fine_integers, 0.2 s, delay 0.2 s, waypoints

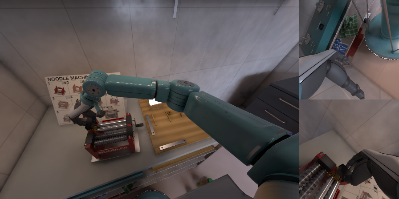R 474 159 980, 12 -1 -99, 10 100 0, 22, tips 15 29 124, 21 65 125, 4 66 125. L 25 336 610, -38 27 -89, -88 21 43, 96, tips 15 12 123, 21 -106 124, 4 -106 125. Base. Head -17 43. Camera 150 -25 1360, 69 -22 -69, -30 -95 0
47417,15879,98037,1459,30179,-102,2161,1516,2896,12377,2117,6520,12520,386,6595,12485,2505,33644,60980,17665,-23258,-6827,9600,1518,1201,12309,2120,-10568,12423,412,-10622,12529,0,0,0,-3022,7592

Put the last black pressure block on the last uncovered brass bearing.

47246,15869,98170,1514,29655,41,728,1731,4867,11727,2029,5093,12087,415,6004,12272,2519,33635,60986,17656,-23373,-6647,9600,1514,1195,12310,2120,-10564,12425,412,-10618,12530,-26,-25,0,-2920,7549
